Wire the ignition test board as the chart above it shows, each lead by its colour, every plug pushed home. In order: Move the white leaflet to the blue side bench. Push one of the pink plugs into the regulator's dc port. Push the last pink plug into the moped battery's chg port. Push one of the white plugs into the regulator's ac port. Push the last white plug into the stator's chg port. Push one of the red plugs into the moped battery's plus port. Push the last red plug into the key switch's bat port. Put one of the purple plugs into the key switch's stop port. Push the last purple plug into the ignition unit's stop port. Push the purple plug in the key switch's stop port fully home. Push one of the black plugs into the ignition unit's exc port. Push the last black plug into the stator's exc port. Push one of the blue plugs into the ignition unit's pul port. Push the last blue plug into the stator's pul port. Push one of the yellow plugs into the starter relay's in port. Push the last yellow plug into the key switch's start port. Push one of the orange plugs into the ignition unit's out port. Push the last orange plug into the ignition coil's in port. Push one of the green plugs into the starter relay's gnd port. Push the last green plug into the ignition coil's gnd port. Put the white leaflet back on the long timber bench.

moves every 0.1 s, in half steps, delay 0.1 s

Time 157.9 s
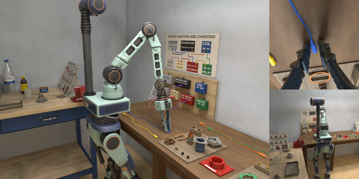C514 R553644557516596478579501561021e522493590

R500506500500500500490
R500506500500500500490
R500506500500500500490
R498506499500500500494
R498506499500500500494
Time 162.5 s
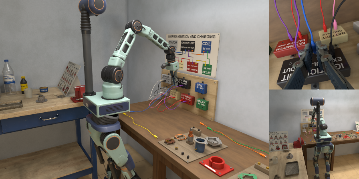C514 R583594663523596514449500586011e499488613

R514500506
R515500508
R517500510
R520500511501500498500
R522500513
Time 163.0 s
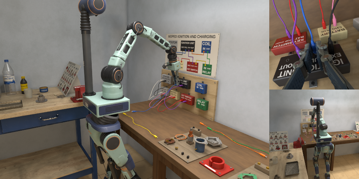C514 R586594664523596513448500586011e501490615

R522500513
hold
R507500504
R502500499
R499500498
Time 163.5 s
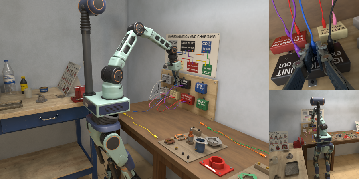C514 R587594665522597513448500586011e502491615

R497498497
hold
hold
R498498499500500500510
hold
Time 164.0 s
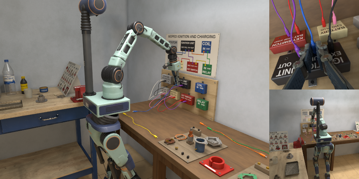C514 R587594665524596514448500586011e501490614

hold
hold
R498496499
R488474493500498500500
R474452488500490500500
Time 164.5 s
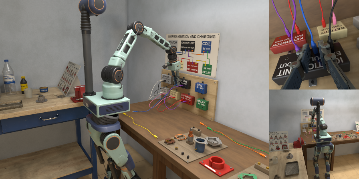C514 R586593665524596514448500586021e501489614

R462446492500468500500
R460454497499448502500
R464472504499438502500
R467488509501436502500
R468496511500436500500
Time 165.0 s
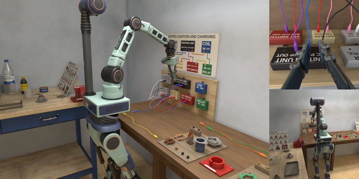C514 R577582663518596521423500563021e497482604

R469498508498436501500e509500489
R471496508499436502500e513504494
R469498508501436502500
R469500507501436502500
R463504502500436500500
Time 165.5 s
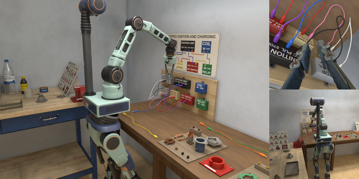C514 R569581666502596527400500508021e500482600

R456514498500436500500
R444526491500436500500
R428544480501438502500
R416556473501436502500
R406568468500436500500
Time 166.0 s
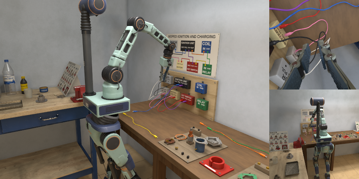C514 R555587664486596524413500450021e502482598

R403572464498436501500
R401572463498436501500
R403572462500436500500
R405572462500436500500
R405572464498436501500
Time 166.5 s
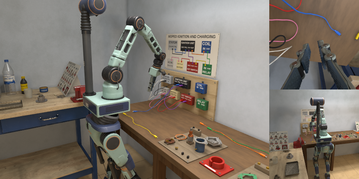C514 R529606655476596512457501410021e501482597

R408570465499440502500
R414564467501444502500e504512528
R432552473500454500500
R454536482500468500500
R475518490500482500500
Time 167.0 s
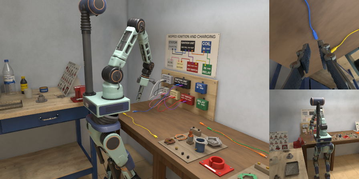C514 R505624646473596498509500400021e502484603

hold
hold
hold
hold
hold
R500518500500502500500
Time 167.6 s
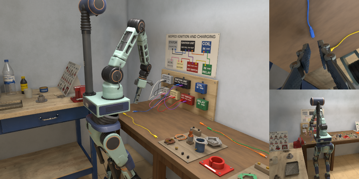C514 R502626644473596495517500401021e502485604

R500540500
R500560500500504500500
R499568502500504500500
R498560501
R500544500500502500500
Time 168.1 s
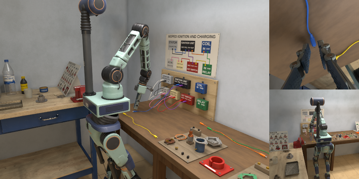C514 R502638644472596496515500401021e509492610

R500528500
R500518500
R500510500
R502508499499500498490
R502508499500500500490
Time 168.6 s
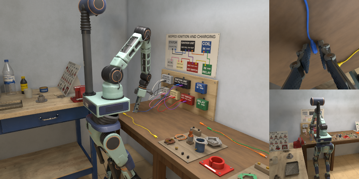C514 R502645645472596496514500401021e513497614

R502508499500500500490
R501506498500500500483
hold
hold
hold
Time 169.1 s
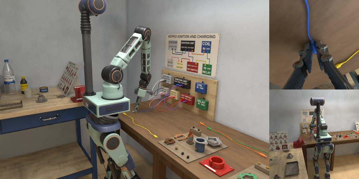C514 R502645645472596496514500401011e513497613

hold
R502476501500502500500
R505444505500508500500
R518414514498526501500e455446458
R532404526498544501500
R545416535500556500500
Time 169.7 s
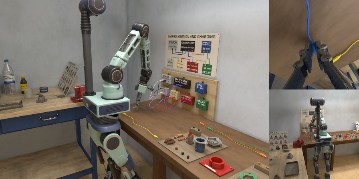C514 R504634646473596499505500400011e508490608

R549432536500562500500
R550442538501564502500
R552442540501566502500
R552444540500564500500
R552444540500564500500
